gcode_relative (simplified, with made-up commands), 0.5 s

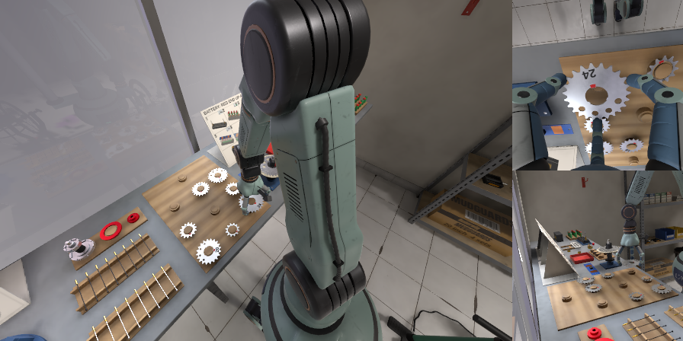R 282 -135 64, 0 0 -100, 62 78 0, 97, tips 0 -58 146, 48 28 146, -48 27 146. Base. Camera 23 149 673, 42 -52 -74, -77 -63 0

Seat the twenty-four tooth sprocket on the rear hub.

G91 G1 X6.1 Y-36.1 Z98.2 A0.2 B-0.2 C-4.0 S81.7
